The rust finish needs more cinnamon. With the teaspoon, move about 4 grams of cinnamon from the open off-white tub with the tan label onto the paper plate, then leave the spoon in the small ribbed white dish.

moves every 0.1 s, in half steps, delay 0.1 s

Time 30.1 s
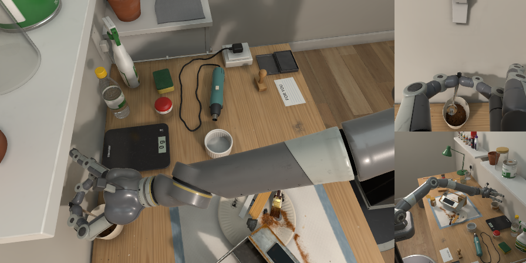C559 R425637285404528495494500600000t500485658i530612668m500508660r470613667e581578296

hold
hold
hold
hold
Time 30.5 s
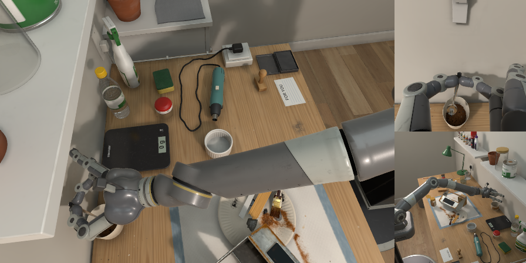C559 R425637285404528495494500600000t500485658i530612668m500508660r470613667e581578296

hold
hold
hold
hold
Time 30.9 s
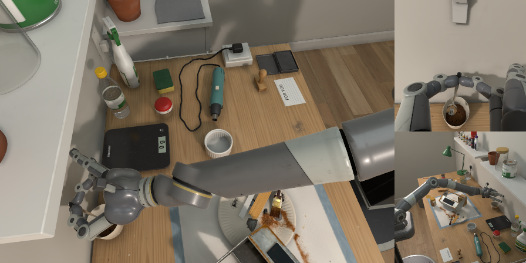C559 R425637285404528495494500600000t500485658i530612668m500508660r470613667e581578296

hold
hold
hold
hold
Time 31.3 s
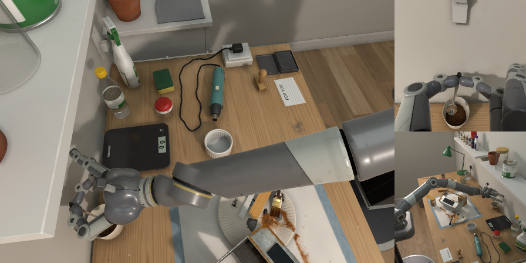C559 R425637285404528495494500600000t500485658i530612668m500508660r470613667e581578296

hold
hold
hold
hold
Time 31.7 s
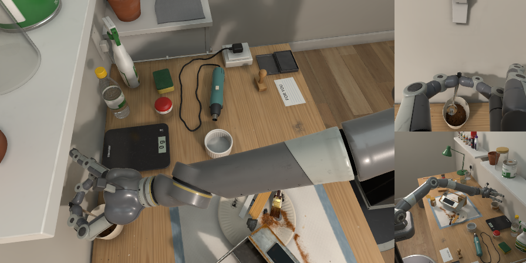C559 R425637285404528495494500600000t500485658i530612668m500508660r470613667e581578296

hold
hold
hold
hold
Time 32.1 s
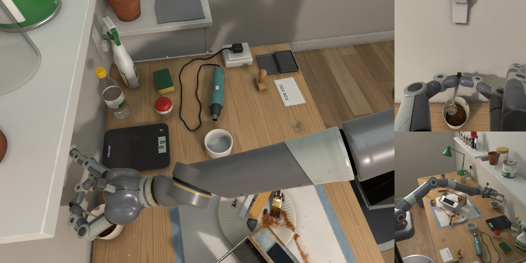C559 R425637285404528495494500600000t500485658i530612668m500508660r470613667e581578296

hold
hold
hold
hold
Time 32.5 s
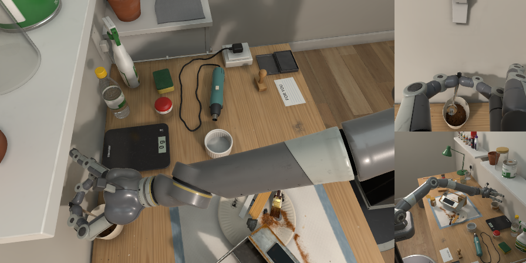C559 R425637285404528495494500600000t500485658i530612668m500508660r470613667e581578296

hold
hold
hold
hold
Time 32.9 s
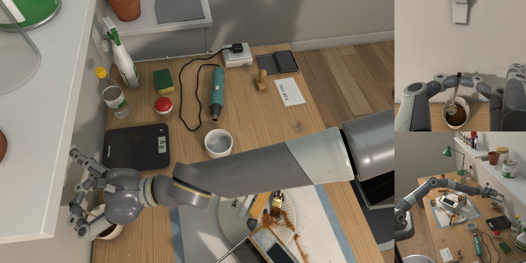C559 R425637285404528495494500600000t500485658i530612668m500508660r470613667e581578296

hold
hold
hold
hold
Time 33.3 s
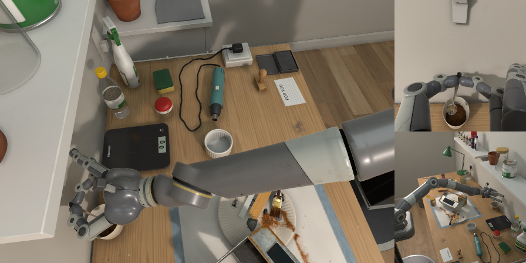C559 R425637285404528495494500600000t500485658i530612668m500508660r470613667e581578296

hold
hold
hold
hold
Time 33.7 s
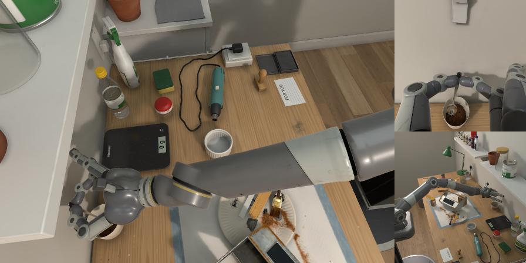C559 R425637285404528495494500600000t500485658i530612668m500508660r470613667e581578296

hold
hold
hold
hold
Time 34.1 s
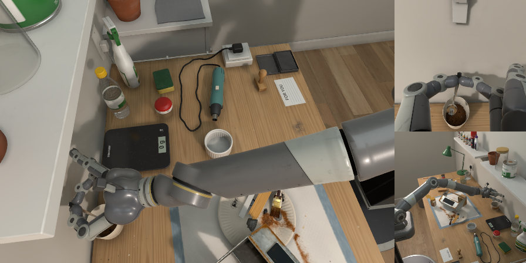C559 R425637285404528495494500600000t500485658i530612668m500508660r470613667e581578296

hold
hold
hold
hold
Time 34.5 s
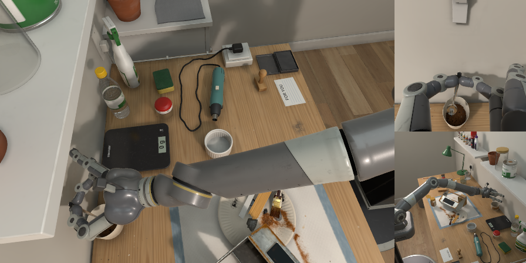C559 R425637285404528495494500600000t500485658i530612668m500508660r470613667e581578296

hold
hold
hold
hold
